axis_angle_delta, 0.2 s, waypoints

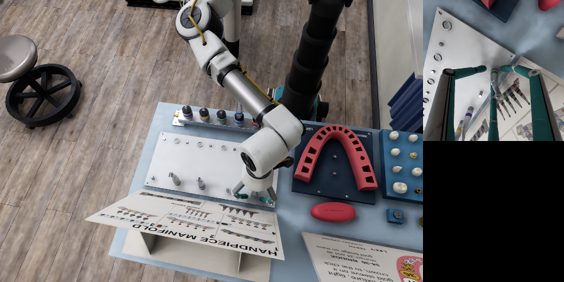R 647 -141 22, 0 0 -100, 100 2 0, 39, tips 0 -26 199, 22 13 199, -22 13 199. Base. Camera 905 -147 868, -42 -17 -89, -22 97 -8

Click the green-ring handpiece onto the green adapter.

position: 0.0 0.0 0.0; gripper: 3.4; thumb: 0.0 0.4 0.0; index: -0.3 -0.1 0.0; middle: 0.3 -0.2 0.0
base: 0.0 0.0 0.0
